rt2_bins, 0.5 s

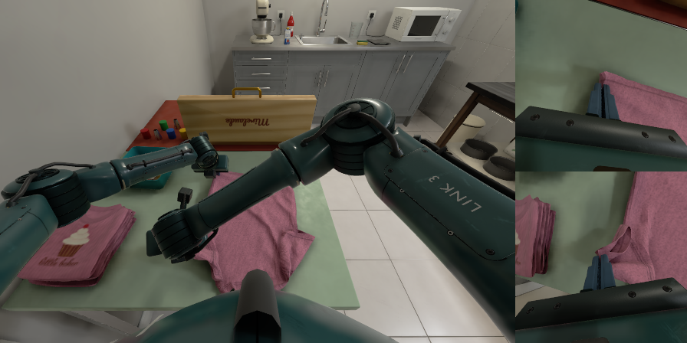R 354 195 886, 38 34 -86, 33 -92 -22, 2. L 649 151 842, 50 0 -87, 0 -100 0, 2. Base. Head 0 43. Camera 112 0 1349, 73 0 -68, 0 -100 0

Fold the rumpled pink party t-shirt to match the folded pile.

0 128 145 114 106 118 149 247 128 129 127 128 128 128 247 128 128 128 128 128
